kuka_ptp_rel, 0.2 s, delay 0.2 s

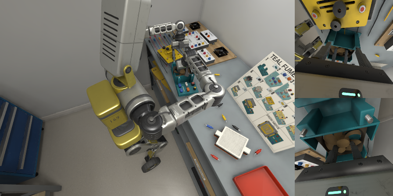R joints 87 6 -93 79 85 -64 5, 479 111 911, 14 35 -92, -93 36 -1, 39. L joints 83 39 -77 72 106 -92 -81, 512 185 951, -16 -38 -91, 92 -40 0, 78. Torso joints 388. Base. Camera -21 -414 1640, 20 52 -83, 86 -49 -10

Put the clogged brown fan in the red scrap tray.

R: PTP_REL {A1 1.54, A2 0.02, A3 1.47, A4 0.08, A5 1.21, A6 -1.89, A7 -0.05}
R: GRIP(29.2)
L: GRIP(77.9)
